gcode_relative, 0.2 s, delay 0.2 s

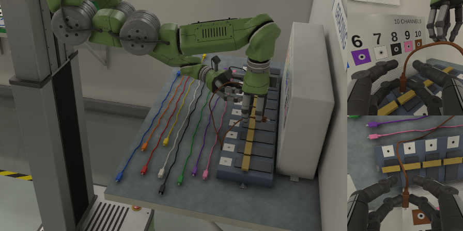R 600 -133 181, 5 1 -100, 11 99 2, 22, tips 19 -19 147, 18 19 147, -18 12 145, -18 -10 144. L 555 61 140, 82 -57 1, -57 -81 -13, 23, tips 19 20 147, 18 -20 147, -18 -14 146, -18 7 146. Base. Camera 595 -1130 816, -19 81 -55, 97 24 2

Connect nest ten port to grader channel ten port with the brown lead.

T1 G91 G1 X5.5 Y7.0 Z-3.1 A-0.3 B1.8 C2.8 S22.8
T2 G91 G1 X-4.3 Y-6.8 Z-9.3 A-1.7 B2.0 C0.7 S23.4
